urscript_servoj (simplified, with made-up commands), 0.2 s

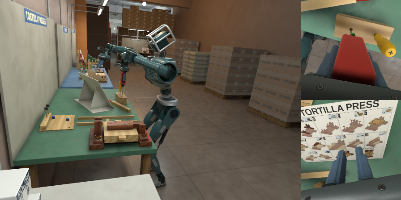R joints 121 52 -106 97 -77 62 12, 559 -211 1138, 48 30 -82, 53 -85 0, 18. L joints 109 -4 -94 91 -71 84 99, 341 -116 1037, 0 -1 -100, 9 -100 1, 42. Torso joints 393. Base. Camera 616 1653 1387, -29 -91 -29, -96 27 8
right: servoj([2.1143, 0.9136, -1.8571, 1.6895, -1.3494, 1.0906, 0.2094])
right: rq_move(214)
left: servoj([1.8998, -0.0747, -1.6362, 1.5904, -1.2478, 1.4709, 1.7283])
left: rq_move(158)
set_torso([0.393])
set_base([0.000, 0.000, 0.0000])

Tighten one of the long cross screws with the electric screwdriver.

left: servoj([1.9356, -0.0721, -1.5971, 1.5657, -1.2094, 1.5141, 1.7138])
left: rq_move(181)
set_base([0.000, 0.000, -0.0001])
